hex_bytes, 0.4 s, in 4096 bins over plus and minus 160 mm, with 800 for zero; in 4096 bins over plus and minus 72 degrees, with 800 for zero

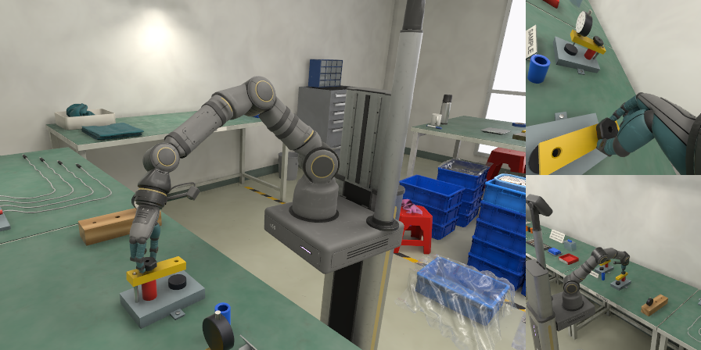R -222 415 650, 1 100 1, -24 1 -97, 20, tips 11 15 104, 13 59 105, 6 36 59. Base. Camera 1324, 1 32 95, 100 -3 0

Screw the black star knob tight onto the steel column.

7FE80080A7F280CBFDF1D80A80B7F28027F27F38008017D7800800800
